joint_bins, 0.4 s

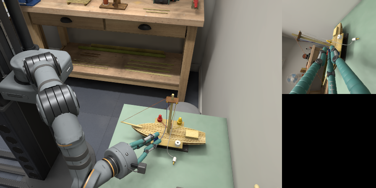R joints 37 13 69 91 41 99 13, 605 -157 118, 56 80 -23, 69 -60 -41, 15. Torso joints 706. Base. Camera 650 -666 801, -14 73 -67, 98 19 0

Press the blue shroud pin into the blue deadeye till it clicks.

127 128 160 140 137 169 82 16 128 128 128 128
